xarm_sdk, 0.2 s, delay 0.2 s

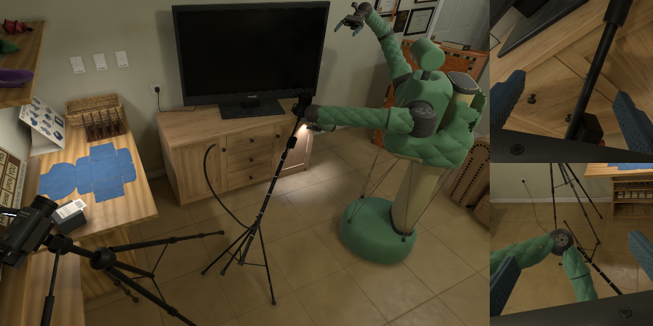R 505 -212 767, 46 77 -44, 86 -51 0, 110. L 655 -353 42, 85 -44 -29, -46 -37 -81, 89. Base. Camera 619 1778 1247, 19 -77 -61, -97 -24 1
right.set_servo_cartesian([505.4, -212.1, 766.7, 179.5, -64.1, 59.5])
right.set_gripper_position(850)
left.set_servo_cartesian([655.4, -353.3, 42.1, -109.5, -31.0, -107.0])
left.set_gripper_position(688)
base.move(0.0, 0.0, 0.0)

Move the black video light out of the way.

right.set_servo_cartesian([506.5, -210.7, 767.0, 179.4, -64.1, 59.6])
left.set_servo_cartesian([652.1, -418.8, 5.6, -103.3, -26.8, -116.0])
base.move(0.0, -0.1, 0.0)
